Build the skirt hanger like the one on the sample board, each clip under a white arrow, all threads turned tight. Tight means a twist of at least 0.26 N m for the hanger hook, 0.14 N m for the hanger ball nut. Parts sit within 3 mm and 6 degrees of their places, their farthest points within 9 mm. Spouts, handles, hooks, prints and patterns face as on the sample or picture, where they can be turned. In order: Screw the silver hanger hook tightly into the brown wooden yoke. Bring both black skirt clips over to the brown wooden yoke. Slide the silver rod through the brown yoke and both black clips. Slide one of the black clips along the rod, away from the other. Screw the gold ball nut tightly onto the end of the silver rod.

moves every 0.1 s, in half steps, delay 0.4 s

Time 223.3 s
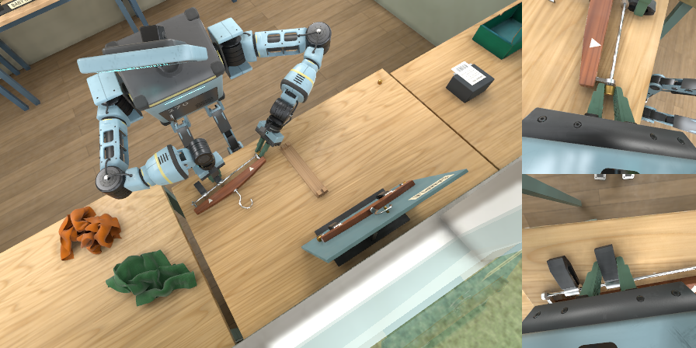C564 R424770378499600500579501561026e352716352 L466768402450577460437500578017e532706488

R556500548
R554500546
R550500544
R543500537
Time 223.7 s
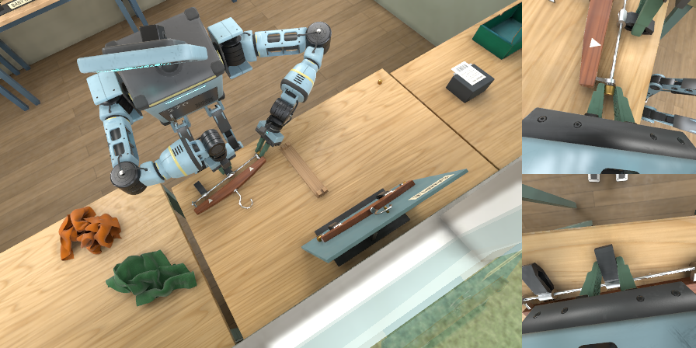C564 R435770387499600500579501561026e365715356 L466768402450577460438500578017e532706488

R534500531
R525500522
R516500514
R509500509
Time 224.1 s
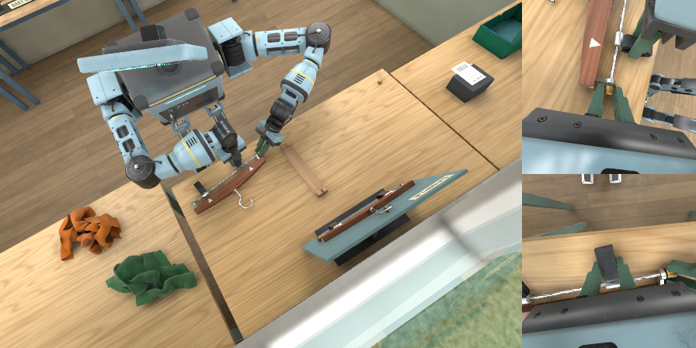C564 R444770395499600500579501561026e376716361 L466768402450577460438500578017e532706488

hold
hold
hold
R500500502
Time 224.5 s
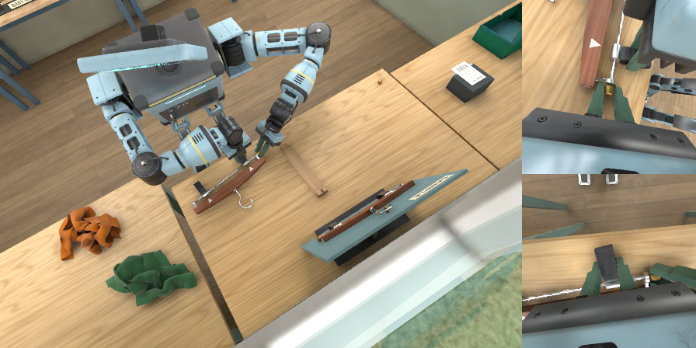C564 R448770397500600500579500561026e379716363 L466768402450577460438500578017e532706488

R498500500
R494500497
R492500497
R491500495
R493500495
R493500495
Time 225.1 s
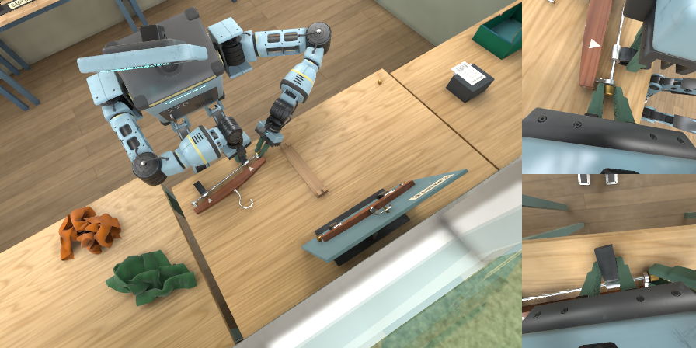C564 R447770397500600500579500562026e379716363 L466768402450577460438500578017e532706487

hold
hold
hold
R496500497498502502515
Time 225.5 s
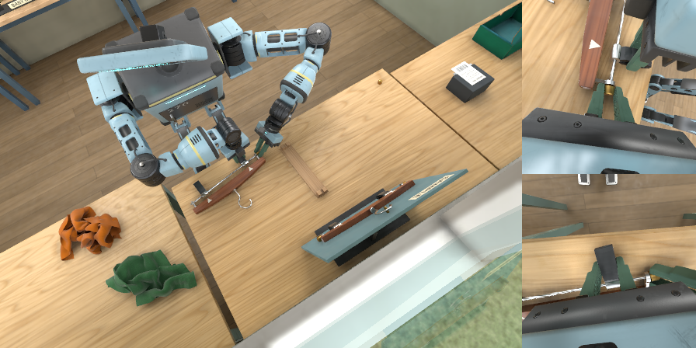C564 R446770397501600501578499562026e377716362 L465768402450577460438500578017e532706487

hold
hold
hold
L500500500500500500510
L500500500500500500506
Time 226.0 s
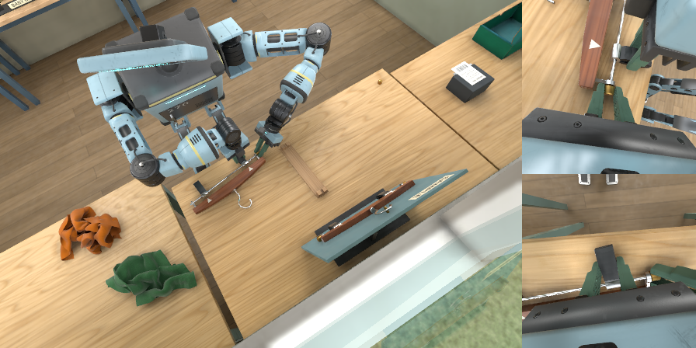C564 R446770397500600500578500562041e377716362 L466768402450577460438500578017e532706487

hold
hold
R500496500 L500498500
R500492500 L502494500
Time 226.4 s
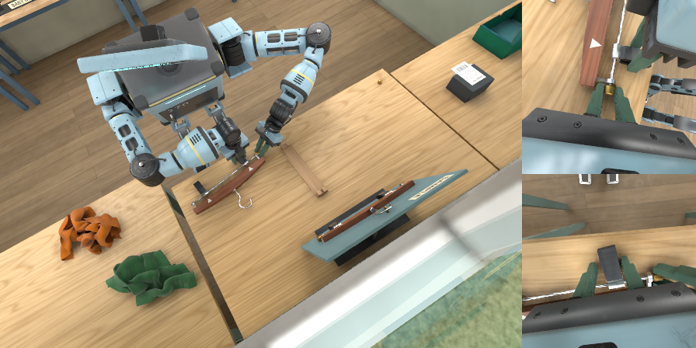C564 R446770396500600500579500562041e377716362 L466768402450577460438500578023e532706487

R500486500 L502484500
R500478500 L504476503
R500466498 L502466502
R500456500 L500454500
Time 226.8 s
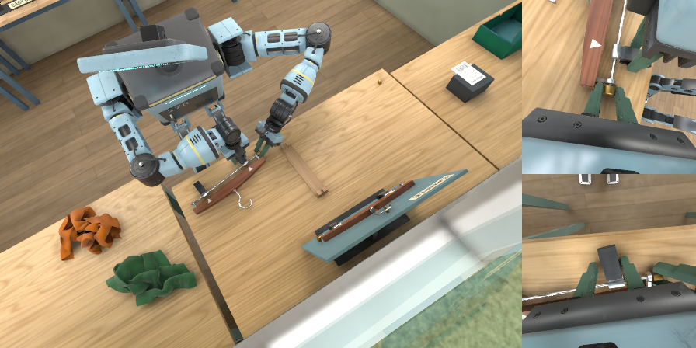C564 R446769396500600500579500562041e377715362 L466768402450577460438500578023e532705487

R500454500 L498448498
R500458500 L498452498
R500472500 L496466497
R500488500 L498484498
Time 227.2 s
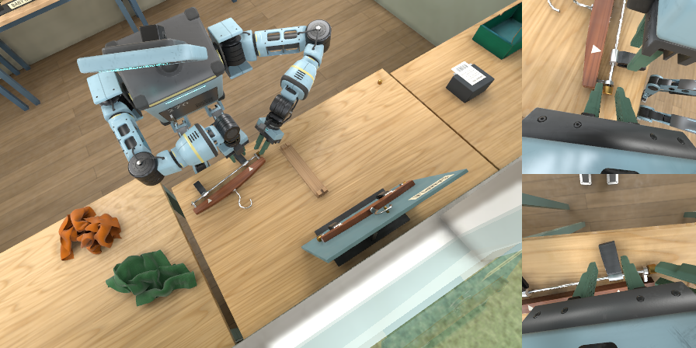C564 R446763396500600500579500562041e377712362 L466761402450577460438500578023e532704489

hold
hold
R500500500
L500500500500500500504
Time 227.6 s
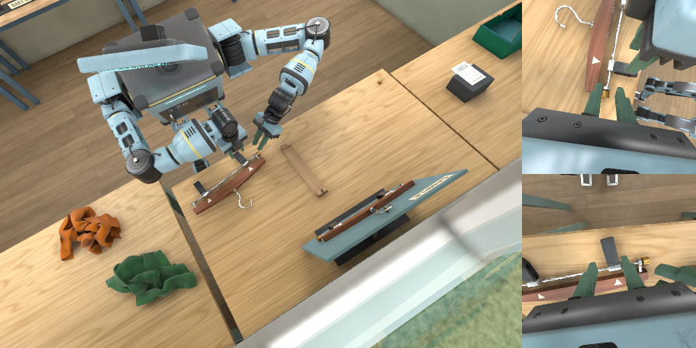C564 R446756396500600500579500562041e378708362 L466753402450577460438500578023e532702490

R502508500 L500506500
R502516500 L500514500
R504530501500498500500 L500528500
R504540503500496500500 L502538502e501506496
R504544503 L502544502e501508496
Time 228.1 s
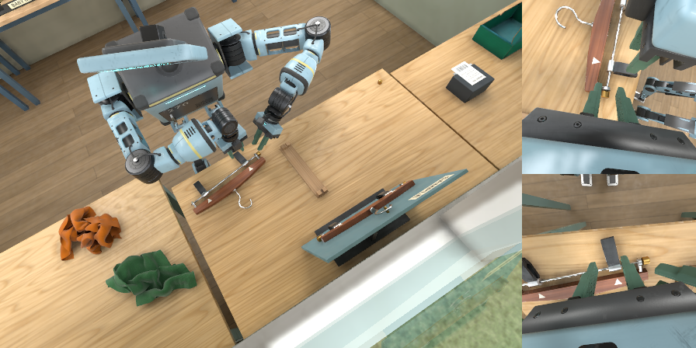C564 R446756396500600500579500562041e378709362 L466753402450577460438500578027e532702490

R502542502500498500500 L502544502e501512496
R502532500 L500538502e501510494
R502520500500500498493 L500528500
R500510500 L500518500
